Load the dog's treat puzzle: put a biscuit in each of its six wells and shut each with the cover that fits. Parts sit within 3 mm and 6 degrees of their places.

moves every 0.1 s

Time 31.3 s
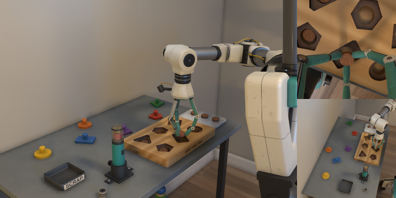C521 R536650541500600500570500571025t500483699i517510699m483510699e609585589

R498506498
R498509498
R498509498
R499508498
R500506498
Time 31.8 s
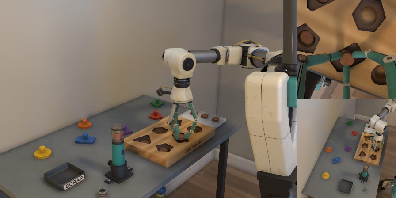C521 R535654540500600500570500571025t500483699i517510699m483510699e609586589

hold
hold
hold
Rt500505499i493496498m508495498
Rt500502499i497499499m503498499
Rt500499500i501500500m499500500
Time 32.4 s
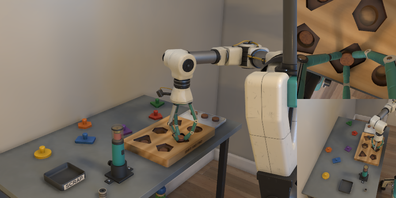C521 R535655540500600500570500571026t500482699i517511699m483510700e609587589

Rt500499500i501501500m499501500
Rt500498500i502501500m499501500
Rt500498500i502501500m498501500
Rt500494500i504502500m496502500
Ri503501500
